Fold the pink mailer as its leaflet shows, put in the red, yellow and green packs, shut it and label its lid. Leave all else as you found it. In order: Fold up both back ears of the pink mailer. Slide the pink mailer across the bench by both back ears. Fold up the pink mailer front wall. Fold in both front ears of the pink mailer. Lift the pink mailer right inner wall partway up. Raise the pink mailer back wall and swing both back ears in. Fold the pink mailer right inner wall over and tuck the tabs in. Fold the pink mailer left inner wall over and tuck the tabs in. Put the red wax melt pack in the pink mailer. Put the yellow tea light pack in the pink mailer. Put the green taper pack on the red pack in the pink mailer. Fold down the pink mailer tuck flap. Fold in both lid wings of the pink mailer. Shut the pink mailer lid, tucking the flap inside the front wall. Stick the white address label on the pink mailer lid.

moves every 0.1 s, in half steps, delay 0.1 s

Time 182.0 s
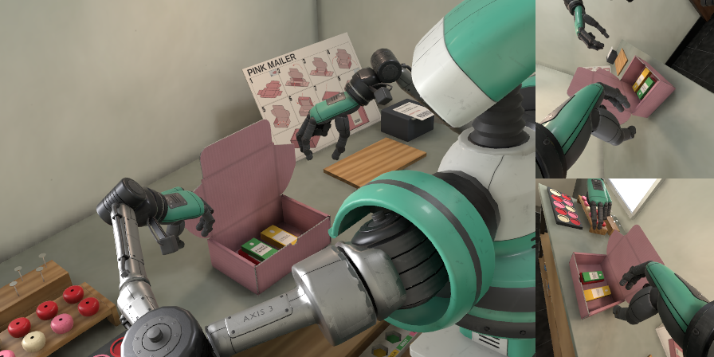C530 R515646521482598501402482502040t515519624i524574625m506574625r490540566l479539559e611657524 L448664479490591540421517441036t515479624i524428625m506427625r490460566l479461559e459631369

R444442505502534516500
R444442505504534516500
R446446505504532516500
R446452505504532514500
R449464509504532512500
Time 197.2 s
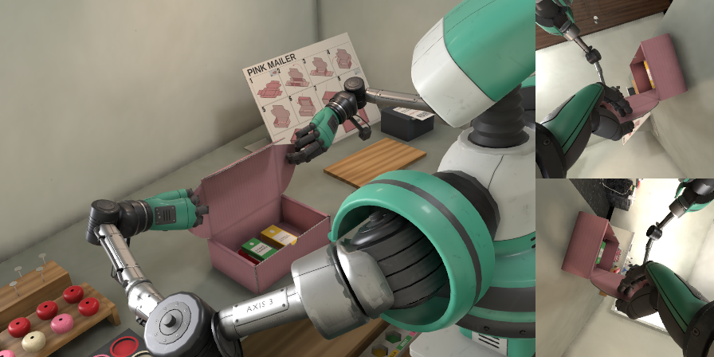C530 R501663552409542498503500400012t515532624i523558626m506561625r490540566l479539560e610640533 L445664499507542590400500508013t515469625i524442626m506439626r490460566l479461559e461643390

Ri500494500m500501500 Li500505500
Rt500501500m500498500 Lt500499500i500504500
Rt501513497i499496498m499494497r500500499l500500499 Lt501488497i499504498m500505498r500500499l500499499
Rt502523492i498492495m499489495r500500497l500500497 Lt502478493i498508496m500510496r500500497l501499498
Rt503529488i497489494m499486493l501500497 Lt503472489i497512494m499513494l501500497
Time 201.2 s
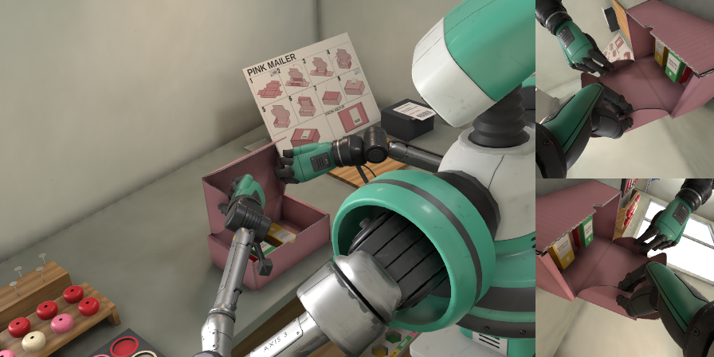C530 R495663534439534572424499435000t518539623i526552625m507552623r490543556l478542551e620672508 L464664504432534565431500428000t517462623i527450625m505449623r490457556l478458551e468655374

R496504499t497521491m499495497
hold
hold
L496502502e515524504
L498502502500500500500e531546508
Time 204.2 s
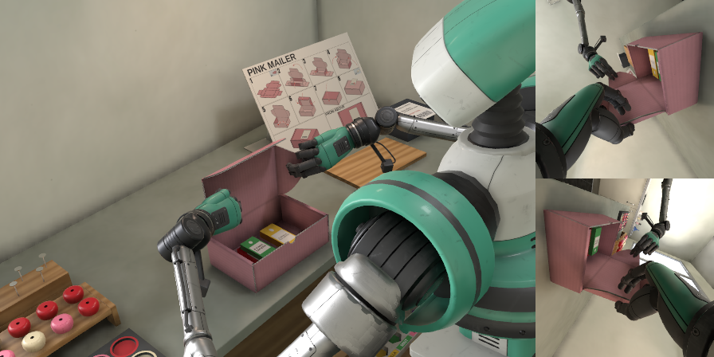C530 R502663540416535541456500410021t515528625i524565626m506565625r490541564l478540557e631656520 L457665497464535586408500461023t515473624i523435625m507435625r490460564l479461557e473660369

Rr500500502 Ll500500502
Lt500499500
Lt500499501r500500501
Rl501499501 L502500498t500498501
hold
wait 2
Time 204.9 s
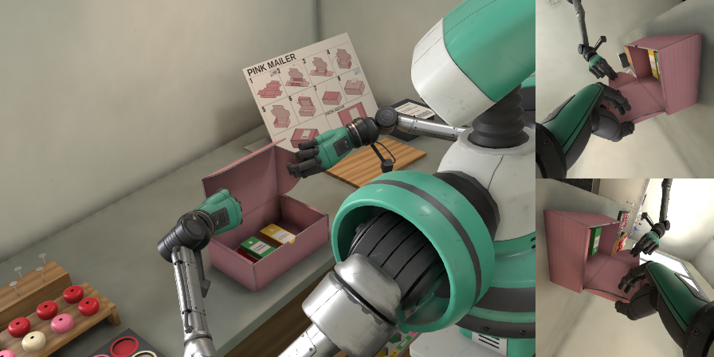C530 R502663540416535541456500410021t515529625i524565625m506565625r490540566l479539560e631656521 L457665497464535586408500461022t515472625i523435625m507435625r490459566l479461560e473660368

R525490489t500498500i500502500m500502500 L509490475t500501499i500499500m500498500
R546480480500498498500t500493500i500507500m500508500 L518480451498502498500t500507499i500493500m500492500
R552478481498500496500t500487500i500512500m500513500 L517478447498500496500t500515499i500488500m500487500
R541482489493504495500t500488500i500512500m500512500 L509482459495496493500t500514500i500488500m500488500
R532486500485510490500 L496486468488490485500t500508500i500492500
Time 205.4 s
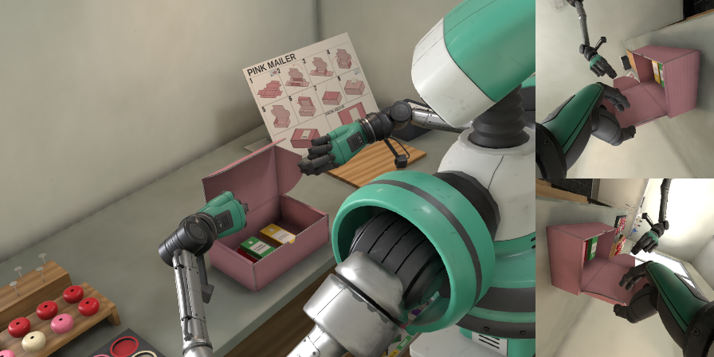C530 R511660536416537540456499410040t515520625i524574625m506575625r490540566l479539560e639652520 L460661488464537586408501461041t515481624i524426625m507425625r490459566l479461560e474656361

R527488509478516485500 L488488473481484480500
R524488513476520483500 L485488478481480476500
R522490513476520483500t500499500 L487490479481480476500
R522490513476518483500 L485490480481480476500
R520490514475518481500 L483490480481480478500
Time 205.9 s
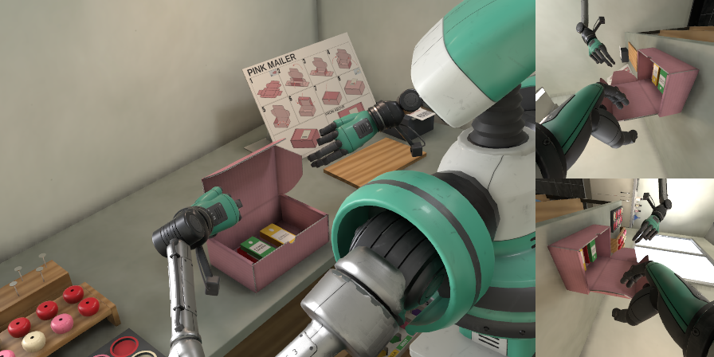C530 R518658539429556543442489419050t515514625i524580625m506580625r490540566l479539560e645642522 L457659481461556573416511447051t515486624i524420625m507420625r490459566l479461560e471647355

R518488516473520481500 L484490482481480476500
R514490516471522482500 L482490484481478474500
R510492515474522483500 L483488490481478474500
R504490514474520485500 L484490498483478476500
R496490515474520487500 L484492504487480476500
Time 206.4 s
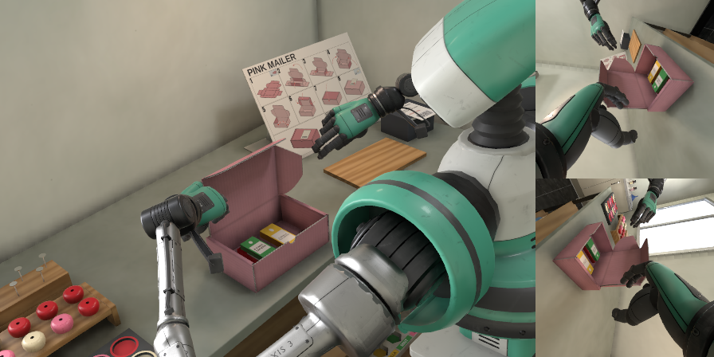C530 R522656543447576539426482435050t515514625i524580625m506580625r490540566l479539560e644637524 L453657477464576555431518430051t515486624i524420625m507420625r490459566l479461560e468641355

R490492515476520489500 L487492510489480477500
R484494514479518493500 L488492516489480479500
R477492513479518495500 L489492524491480479500
R469492512477520495500 L486492532493480479500
R463492513477522495500 L487492538493478479500
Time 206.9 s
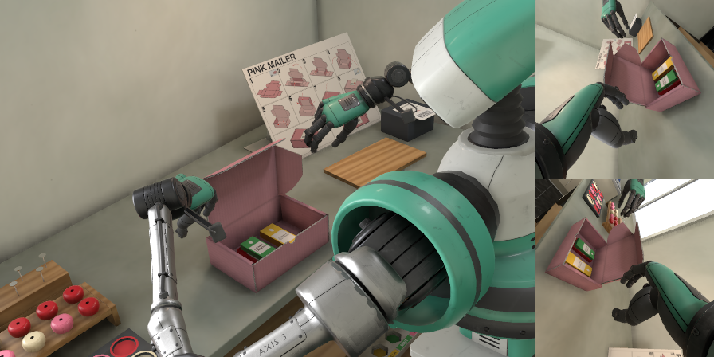C530 R519655546460587529415477453050t515514625i524580625m506580625r490540566l479539560e637640527 L450656481473587541449523417051t515486624i524420625m507420625r490459566l479461560e465643363

R460494515475524495500 L487492540495476476500
R460492515475524495500 L487490540495476476500
R460492515475522495500 L487490540495476476500
R460492515477522495500 L487492542495476476500
R460492515477524495500 L487492542495476476500
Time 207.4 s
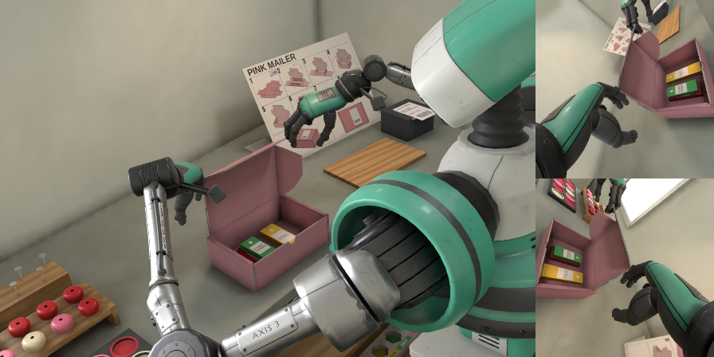C530 R510653549468593517407473475051t515514625i524580625m506580625r490540566l479539560e623643530 L447654490484593533470527408051t515486624i524420625m507420625r490459566l479461560e462646377

R460492515475524497500 L485492542493476477500
R460492517475524497500 L485492540495476476500
R464492515477522497500 L487492538495478478500
R477496509488514498500 L493494523496486486500
R492498503496506499500
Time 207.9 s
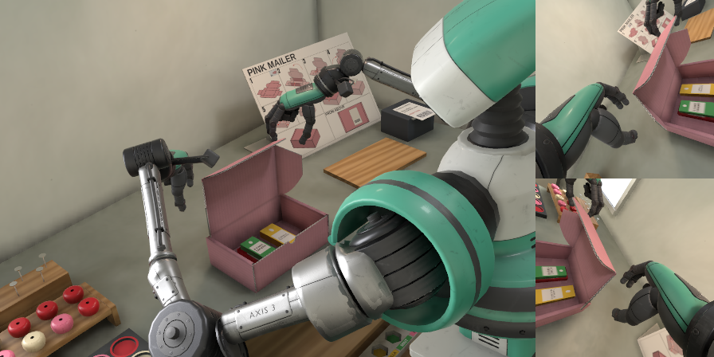C530 R499652553475597501403475503051t515514625i524580625m506580625r490540566l479539560e610643532 L444653501500597525497525403051t515486624i524420625m507420625r490459566l479461560e461645390

hold
R502496498
hold
hold
L498500500
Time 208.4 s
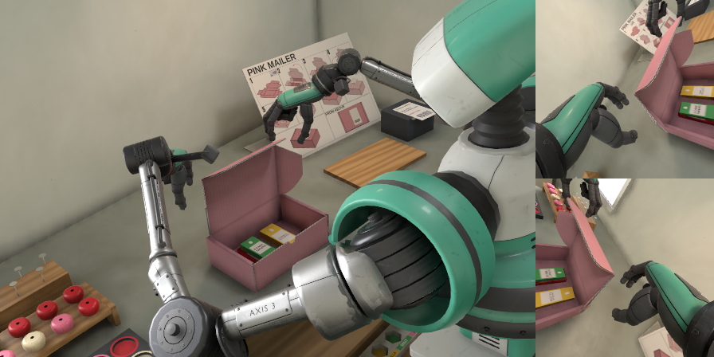C530 R499651553475597501403475504051t515514625i524580625m506580625r490540566l479539560e608643532 L444653501500597525499525403051t515486624i524420625m507420625r490459566l479461560e461645392

R500500500
hold
hold
R488512481 L520512514
R477524465 L537524523
R476524457500498502500e497510494 L547524524502500500500
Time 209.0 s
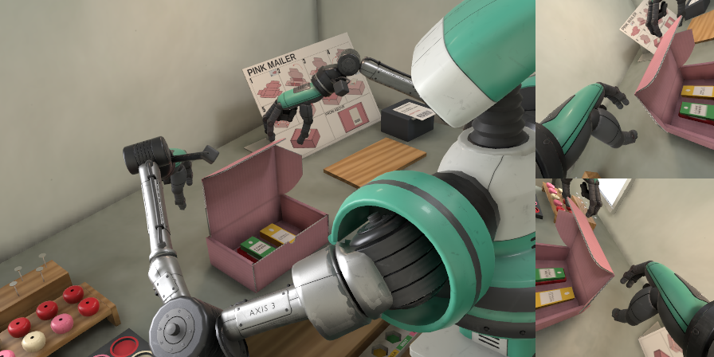C530 R498652552475597501403475504051t515514625i524580625m506580625r490540566l479539560e608643532 L445653502500597525499525403051t515486624i524420625m507420625r490459566l479461560e462645392

R483516460501498506500 L543516517504502499500
R489508463499498506500 L540510511506502499500
R493506463499498508500 L539508507508502499500
R497504464500496512500 L538506501510504501500
R506508465500494514500 L537508493514506500500
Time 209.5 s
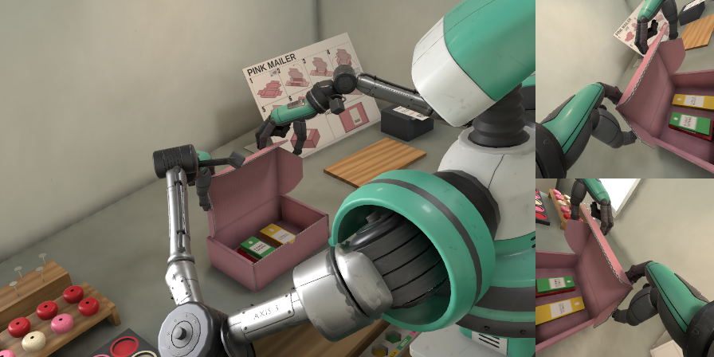C530 R493656542471596501404471503052t514513625i524580625m506580625r490540566l479539560e608646530 L456658507501596529498529404052t514487624i523420625m507420625r490459566l479461560e464649393

R520514467499490522500 L534512481522510497500t501498500
R530518466500484528500t501502499 L534518469528516496500e513522432
R536522469498480531500t502503499 L532522464530522496500t502497500i501501500
R535526471496476529500 L530526466529524494500
R529528476495474527500 L524530469527528492500
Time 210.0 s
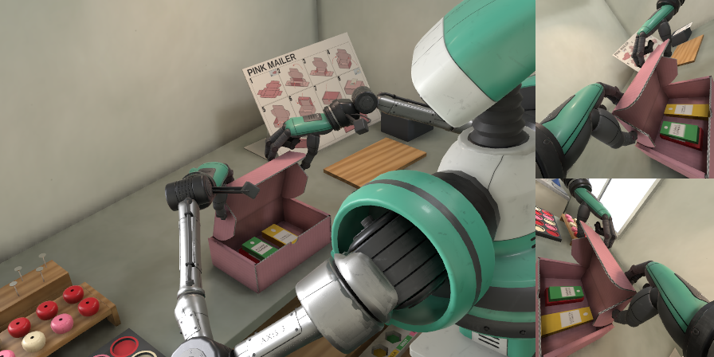C530 R497659534455589497411455494053t514512624i524580625m506580625r490540566l479539560e621652526 L464660503505589545490545411052t514488624i523419625m507420625r490459566l479461560e467655379

R526532481495472523500 L521532473523530493500t501497501
R522534485495470521500i500499500 L517534476519532493500t501497501
R518534486494468517500t500502501 L516534480517534492500
R517534488494466515500t500502501 L512534482515536492500i501502500
R515530490496466513500 L510530485513534494500
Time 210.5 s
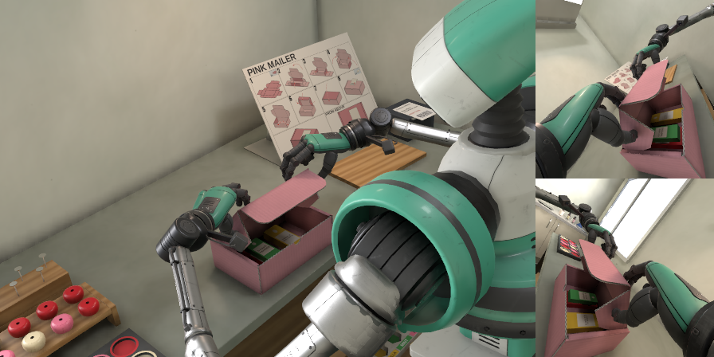C530 R504667527440577478428436475051t516514624i524580625m506580625r490540566l479539560e627660519 L470669495525577559471564429051t515486625i524419625m507420625r490459566l479461560e474663373

R507520493497478508500 L507520491508522497500i500503500
R501506496
hold
Lt500499499
Li500503500
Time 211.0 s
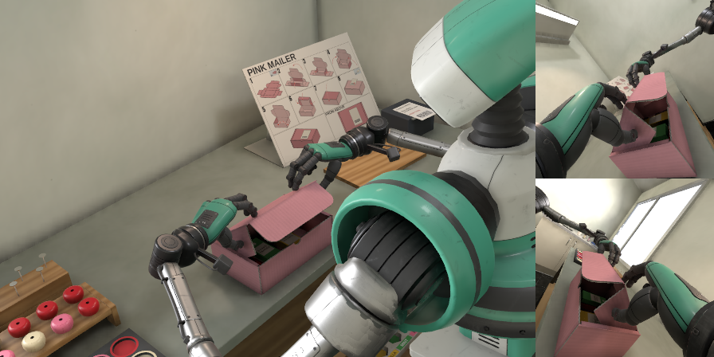C530 R506671525439572467437431465050t515514625i524580625m506580625r490540566l479539560e623665516 L472673493536572559462569439050t515486625i524420625m507420625r490459566l479461560e477666377

Rt500501500
hold
R500500498
hold
hold
R502488500506500487500e507472521
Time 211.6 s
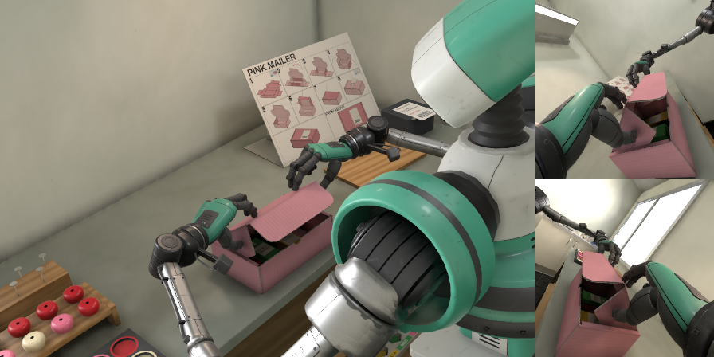C530 R506671525439572467436431465051t515514625i524580625m506580625r490540566l479539560e623665516 L472673493536572559462569438051t515486624i524420626m507420625r490459566l479461560e477666377

R506476501513502474500t500501499
R510468501516504470500
R510472499514506470500t500497500i500503500m500503500
R508472499512508470500t500492500i500507500m500507500
R504474499513512472500i500506500 L500500500500502500500
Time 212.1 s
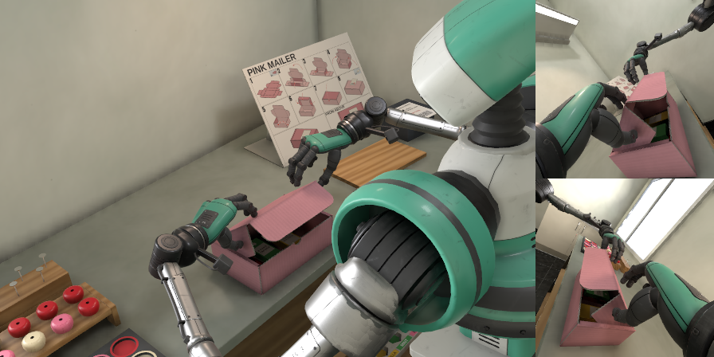C530 R508667525454586476424449461051t515514624i524580625m506580625r490540566l479539560e625654523 L472673493536572559462569438051t515486624i524420626m507420625r490459566l479461560e477666377

R502474498510516470500
R501474494510520470500 Li499504499
R499474490510522468500
R497476490508524471500 Lt500499501
R494478489506526471500 Li500503500
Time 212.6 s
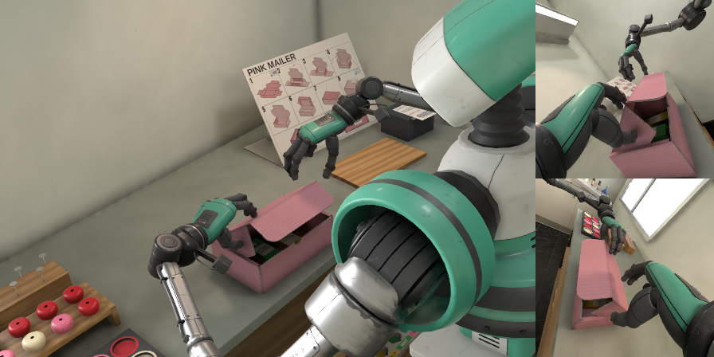C530 R510661525474596489409472469064t515507624i524586625m506586625r490540566l479539560e621645530 L472673493537572559462569439051t515486624i523420625m507420625r490459566l479461560e477666377

R494480487507526473500t500502500
R492484485505528477500i500499500m500498500
R490488485504528481500
R488492483502528486500 Li501502500
R486494482500528488500
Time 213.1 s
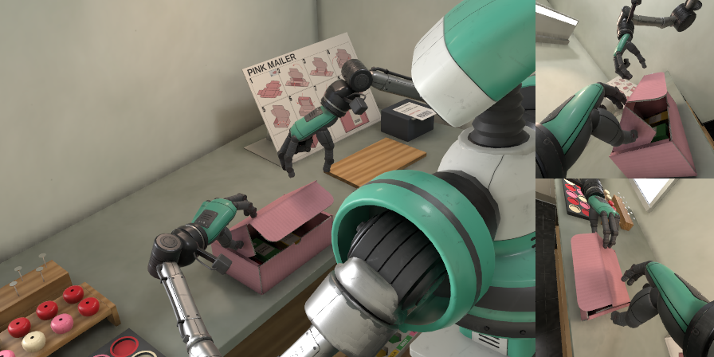C530 R509657522498600499400498494061t515509624i524585625m506585625r490540566l479539560e612640533 L472673493537572559462569439050t515486625i523421625m507420625r490459566l479461560e477666377

R483498478499530490500 Lt499499499
R481500474499534492500
R480502472499536494500 L502500500
R480502472499536494500
R479502475499534494500 Li500502500
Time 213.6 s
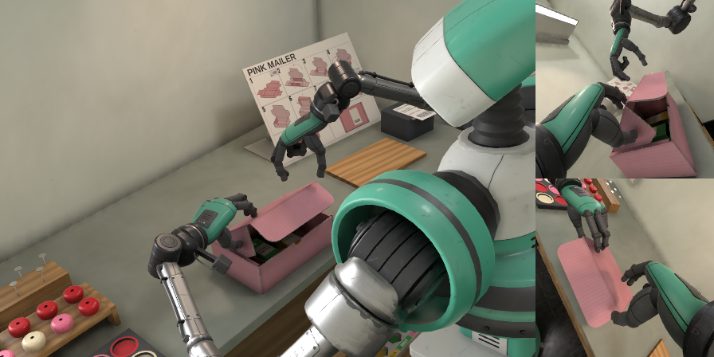C530 R504656516506600497403506522061t515509624i524585625m506585625r490540566l479539560e601639533 L472673493537572559462569439050t515486624i524421625m507420625r490459566l479461560e477666377

R479502475499534492500 Lt500499500
R479504475497534492500
R481508474499534494500
R483516478499526496500
R484522482500516498500
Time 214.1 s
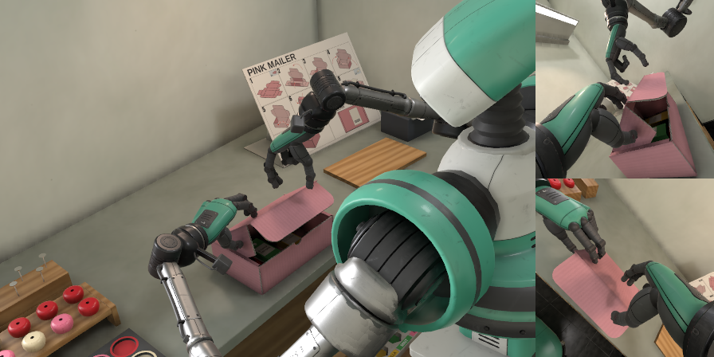C530 R499658510510599493415512551061t515509624i524585625m506585625r490540566l479539560e589639530 L472673493537572559462569439051t515486624i524421625m507420625r490459566l479461560e477666377

R486530488500508498500 Li500501500
R489534493e494508497 L498496498
R494524497e500504500 L481474490498500500500
R498510498 L462450487496500502500
L450448504487502510500t500501500
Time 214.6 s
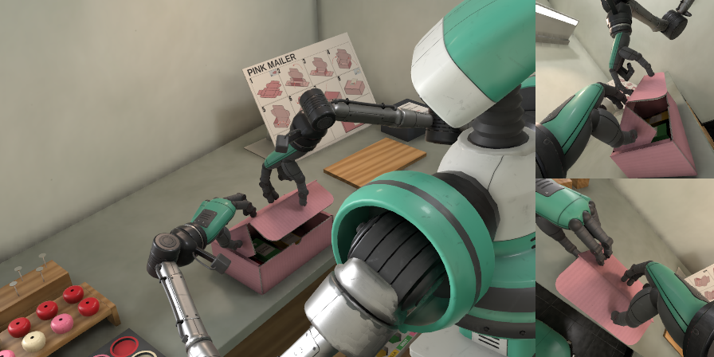C530 R496665507511599492420513558061t515509624i524585625m506585625r490540566l479539560e585641528 L471671492537573558462569438050t515486624i524420625m507420625r490459566l479461560e476666377

L451464529476506517500i500499500
Ri500499500 L453476544470506520500
L456480550471506522500
L458482552471506522500
L461482554471506522500t500498500i500501500m500501500
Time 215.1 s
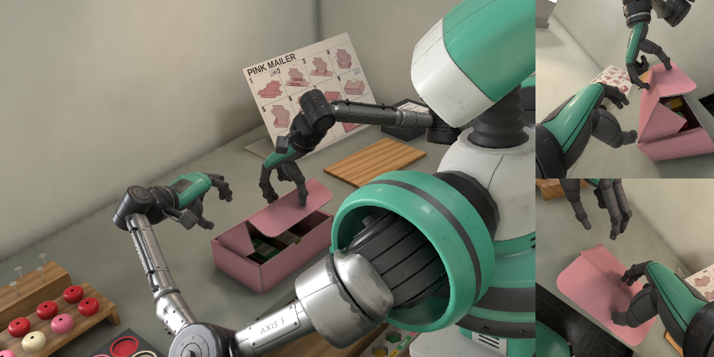C530 R496665507511599493419513558061t515509624i524585625m506585625r490540566l479539560e585641528 L458663499528587541450550429051t515486624i524420625m507420625r490459566l479461560e466653392

L473492554474504519500t501495500i500503500m500502500r500500499l500500499
L491504556478504517500t500499500i500501500r499500500
L515524556484502514500
L536538558491500509500t500501500e516490548
L548552562495500507500
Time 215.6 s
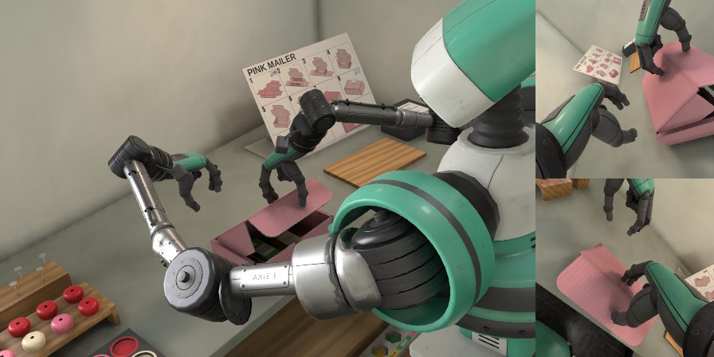C530 R496665507511599493419513558061t515509624i524585625m506585625r490540566l479539560e585641528 L454663513516597519441525423047t515484624i524422625m507422625r490460566l479461559e465640414

L553554564495500507500l500500501
R500500500i501499500 L552554558497500504500
L543554549497500504500
L530558528
Ri500499500 L519562510
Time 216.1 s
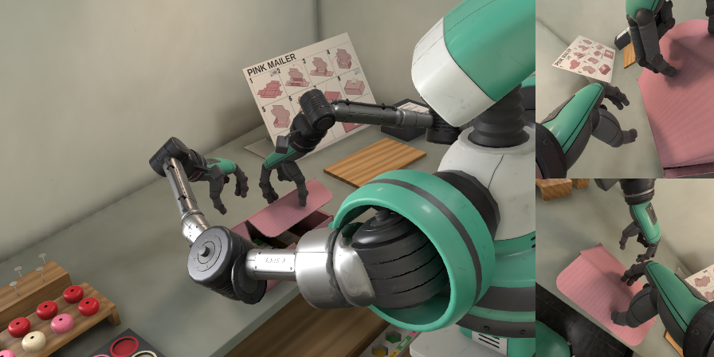C530 R496665507511599493419513558060t515509624i524585625m506585625r490540566l479539560e585640528 L466678527511598514440518422047t515484624i524422625m507422625r490460566l478461560e472642426

L510564497
L505560495
L504536498
L502514498
Ri499499500
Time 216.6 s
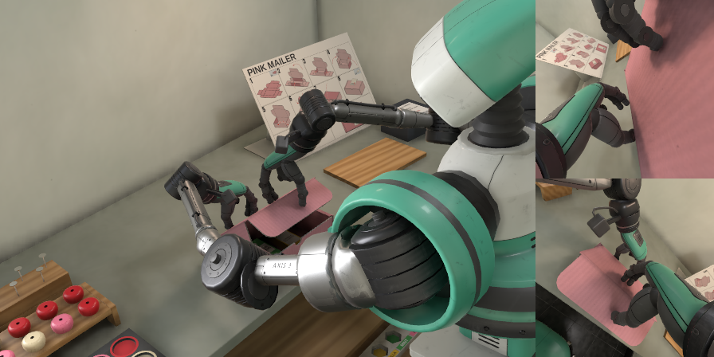C530 R496665507511599493419513558060t515509624i524585625m506585625r490540566l479539560e585640528 L469692528511598514440518422047t515484624i524422625m507422625r490460566l478461560e476647427

hold
L500498500
hold
Ri500499500
L502496500
hold
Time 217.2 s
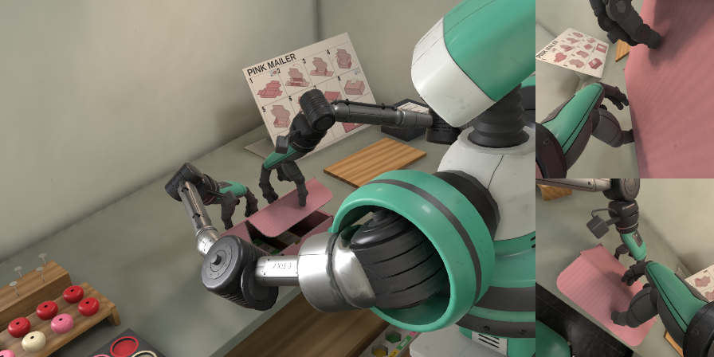C530 R496665507511599493419513558060t515509624i523585625m506585625r490540566l479539560e585640528 L469692528511598514440518422047t515484624i524422625m507422625r490460566l478461560e475647427

Ri501499500
L500500500
hold
R502502498505500505500t500502500i500499500 L504500498
R504506498512498519500t500509500i499496500m500496500r500500499l500500499 L507500495
R505510495518498528500r500500498l500501498 L511500491
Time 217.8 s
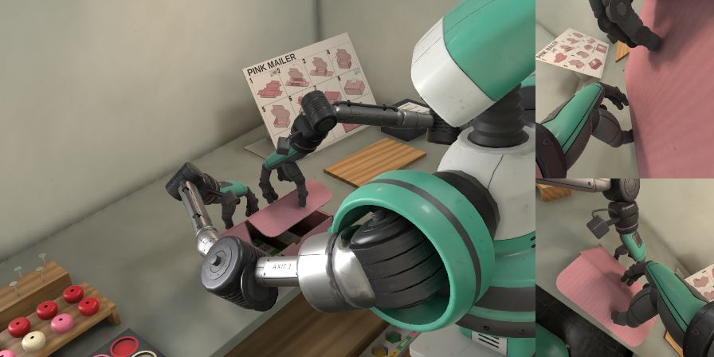C530 R496665507508600495419509558059t515510624i524584625m506584625r490540566l479539560e585641528 L469692528511598514440518422047t515484624i524422625m507422625r490460566l478461560e475647427

R505512495520498530500t501508500i500496500m500496500r500500497 L513498490
R503512496520498530500t501507500i500495500m500496500l500500498 L511498493
R504514498520496530500t501507500i500495500
R502514500520494530500t501507500i500496500m500497500
R502514500520494530500t501507499i500496500m500497499r500501499 L502500500t503500500
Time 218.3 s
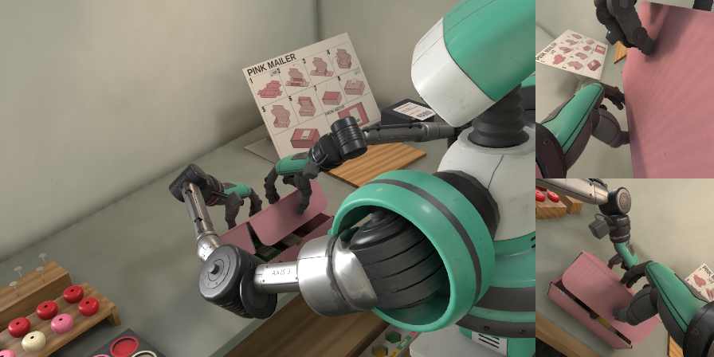C530 R496668506481598512419478554047t514516624i523579625m506579625r490540563l479539557e596645529 L471692527511598514439518422048t513485624i524422625m507422625r490460566l478461560e475649424

R502516500520494530500t501507499i500496500m500497499
R504520499520494532500t501507499m500497499 Lt504500501
R506524497518494530500t501505500i500497500m500498500
R507528495516494526500e541518493 Lt505499501
R509532493513494524500 L502500500500500500500e496496499
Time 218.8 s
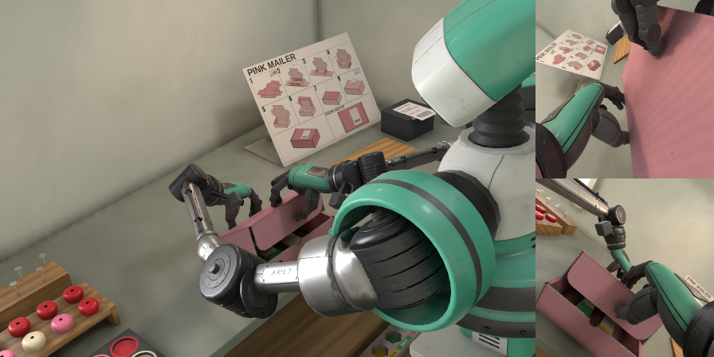C530 R496671506456586526426449544039t514521624i523576625m506574624r490541562l478539557e607651528 L471692527511598514439518422049t513486625i524422625m507422625r490460566l478461560e475649424

R509534493513494523500t502503500r500500499l500501499 Lt505498500
R507528493511496519500 Lt505498500
Rt502505499i500496499m500497500r500500498l501501498
R500508500m500498500r500500497l501501498 Lt505498500
Rt501503500i500497500
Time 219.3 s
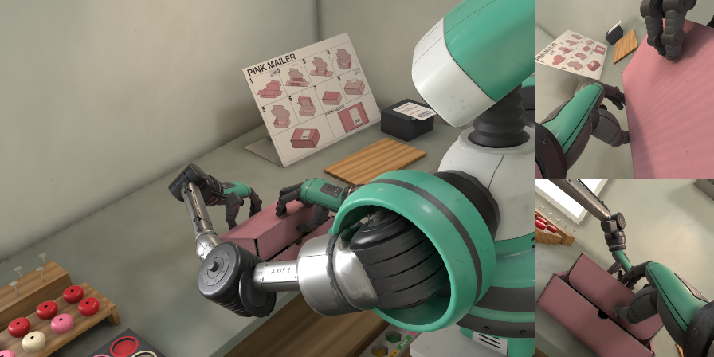C530 R498677505443576531433436537037t515522624i523575625m506573625r490541561l479540555e615655525 L471692527511598514439518423048t514485625i524422625m507422625r490460566l478461560e474649424

Rt501502500i500498500m500500501r500500499
R498502502499500496500t501501500i500499500m500501500
R500504500492500487500t500501500m500500499
R500504500487500479500t500500499i500501500m500500499
R502504498487500476500t500501500
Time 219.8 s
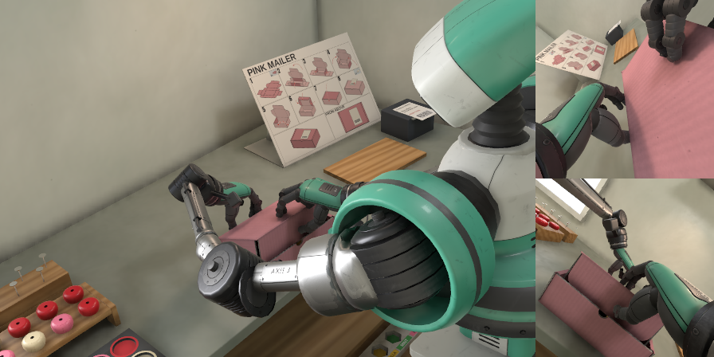C530 R498677504448581528429441539040t515519624i524576625m506574624r490541559l479541554e614654526 L471692527511598514439518423048t515485625i524422625m507422625r490460566l478461560e474649424

R502504498487502476500
R500506498487502476500t499503500
R500506498484502474500m500499501 Lt504499499
R500504500484504470500t499502500
R498504498482504468500t500501500e457482510
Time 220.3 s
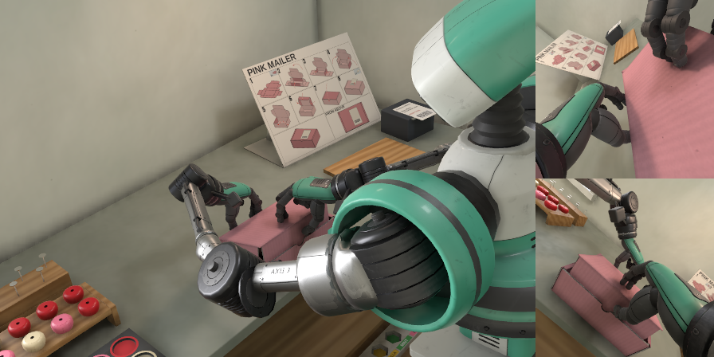C530 R499678503467593518419463546040t515520624i524576625m506574624r490541559l479541554e609651528 L471692527511598514439518423047t517484624i524422625m507422625r490460566l478461560e474649424

R498504498480506468500i500499500 Lt501499500
R498504498480506468500
R498504498482504470500i500499500 Lt500500501
R498506498484502474500
R498510498485502476500 Lt499500500
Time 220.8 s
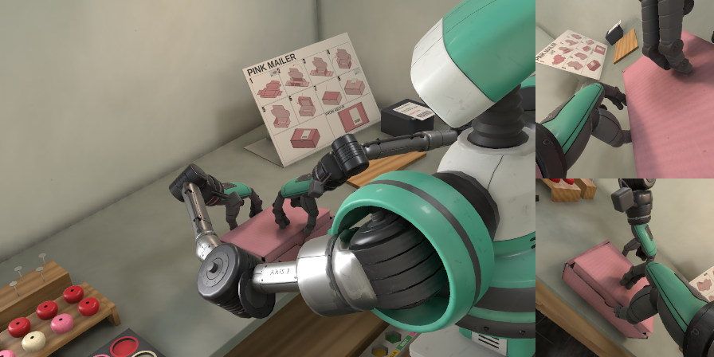C530 R499680503494600503416494553039t515521624i523575625m506575625r490541559l479541554e598648529 L472692527511598514439518423047t517484624i524422625m507422625r490460566l478461560e474649424

R498512500487502477500 Lt499500500
R498516500485502476500 Lt499500500
R498514500485502478500i500499500 Lt498501500
R498508500
R500504500498500496500i500498500
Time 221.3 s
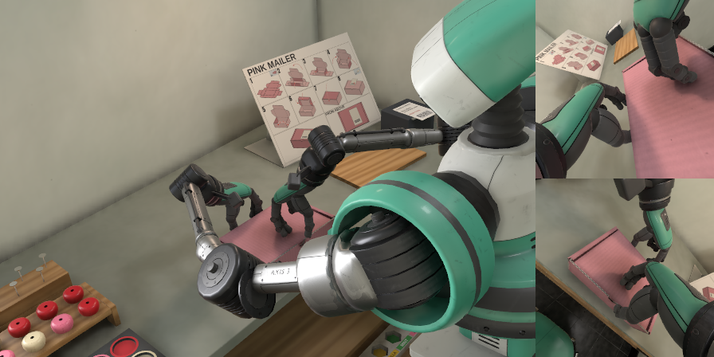C530 R499683502513599491417516554039t515521624i524576625m506574625r490541559l479541554e591647527 L472692527511598514439518422047t516484624i524422625m507422625r490460566l478461560e474649424

hold
hold
R512466502 L489478507
R523426507e504466516 L479456513
R526402511t500498500m500501500r500500502l500500502 L478432505
R523408507i500501500r500500503l500499504 L480422486t500497500i500503500m500502500
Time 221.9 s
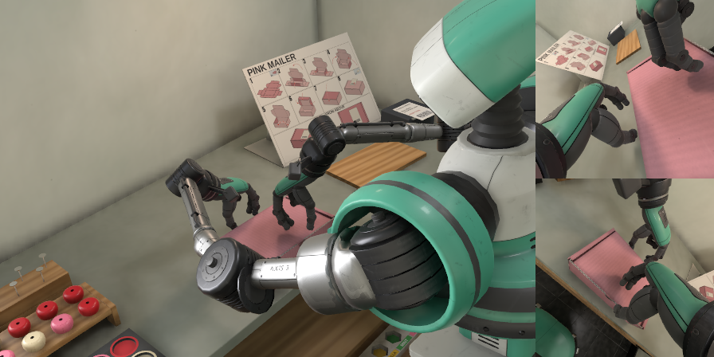C530 R502676503515598490418518554038t515521624i524574625m506574625r490541559l479541554e591644529 L469688528511598514439518423048t515485624i524422625m507422625r490460566l478461560e474646426

R515442504t500498500r500500503 L480422468500498500500t500495500i500505500m500504500
R506476501i500502500m500501500r499500503l500499503 L480432452500496500500i500505500m500504500
Ri500501500 L479450432500494498500t500496500i500505500m500504500
Rr500500502 L480464420502492498500t500497500i500502500m500501500l501500499e465508414
Rt501499500l500499501 L480470412502490498500t501488498i499506499m500505499r501500498l501500498
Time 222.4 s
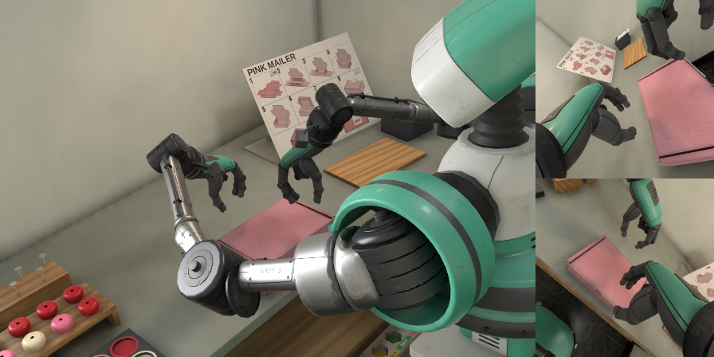C530 R505663504515598490418518554041t514519624i524575625m506575625r490541564l478540559e591639531 L464670519511598515441518421038t515480624i524427625m507427625r490460566l478461560e467643417

R500500498 L482472410502490498500t500499500i500501500m500501500r501500500l501500500
Rr500499501 L482472410502490498500t501491498i499505499m500505499r500500498l500500499
L481474416502490498500t499505501i500498501m500499501r500500501l500500501
L487484445
R500500500 L495494480
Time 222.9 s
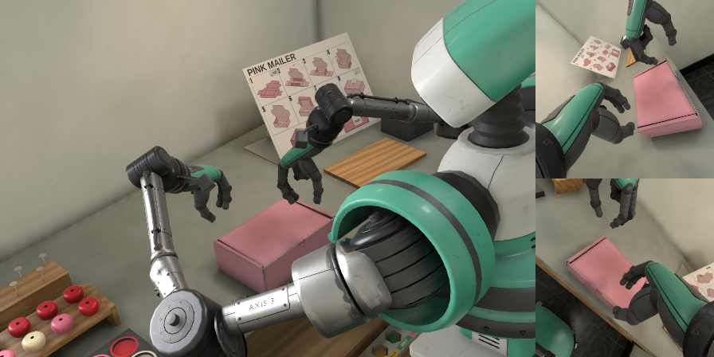C530 R505663504515598490418518554042t515518624i524575625m506575625r490540566l478539560e591639531 L459662496510598518449521416026t516472623i523432625m506431624r490460565l479461559e461644392

hold
hold
L500500500
hold
L499500496
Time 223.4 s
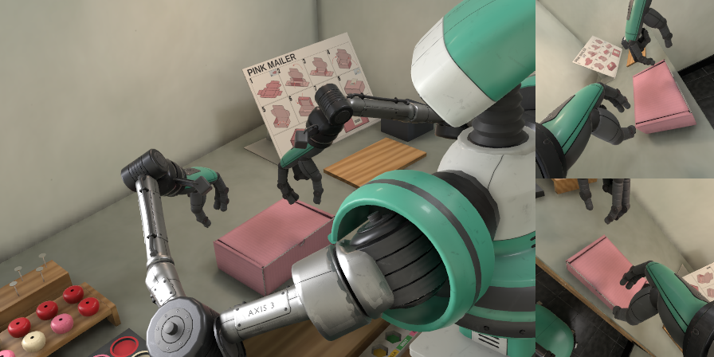C530 R505663504515598490418518554042t515518624i524575625m506575625r490540566l478539560e591639531 L458662493510598518450521416034t515478624i523429626m507429625r490460566l479461560e461644390

hold
hold
hold
B502499496
B507497483
B513493466
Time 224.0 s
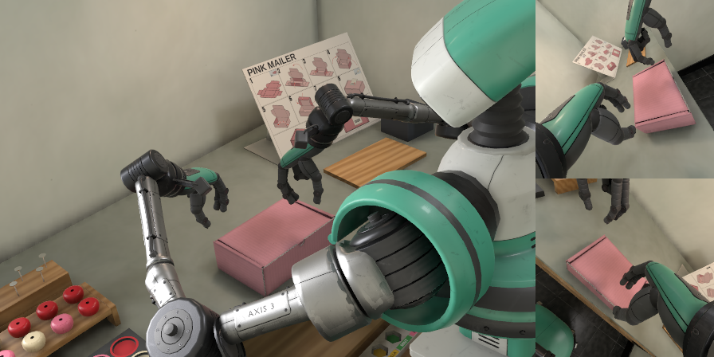C530 R505663504515598490418518554042t515518624i524575625m506575625r490540566l478539560e591639531 L458662493510598518450521416034t515478624i523429626m507429625r490460566l479461560e461644390

B520489449
B524486439
B526484433
B525485435
B523487442
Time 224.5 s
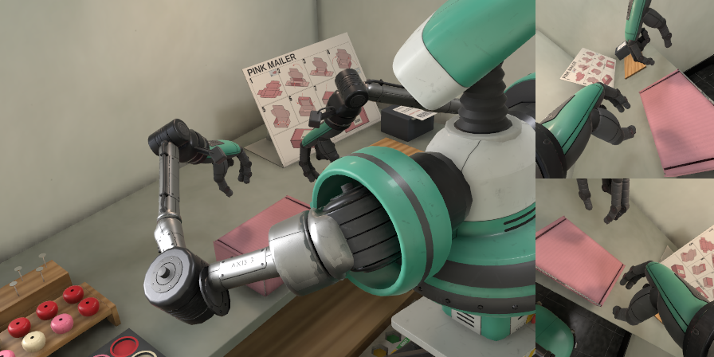C530 R519663527513598487429518568042t515518624i524575625m506576625r490540566l478539560e609639537 L471662525514598516435521427034t515478624i523429626m507429625r490460566l479461560e455644422

B518490455
B511494471
hold
hold
hold
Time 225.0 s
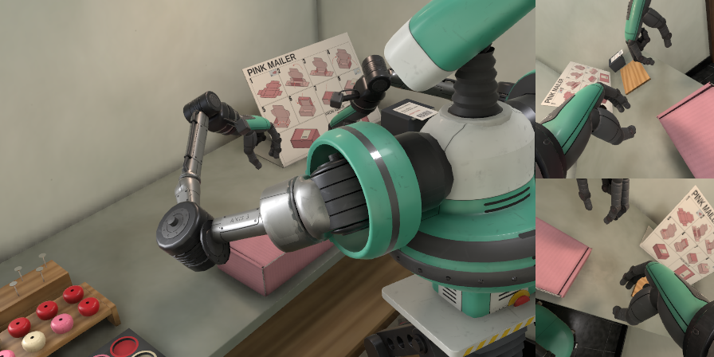C530 R533664543511598485439518577042t515518624i524575625m506576625r490540566l478539560e623639540 L486662548515598513426520436034t515478624i523429626m507429625r490460566l479461560e455644448

hold
hold
R528498531509504507500t500501500i500499500m500499500
R555492553520510514500t500504500i500495500m500495500
R569490564526512515500
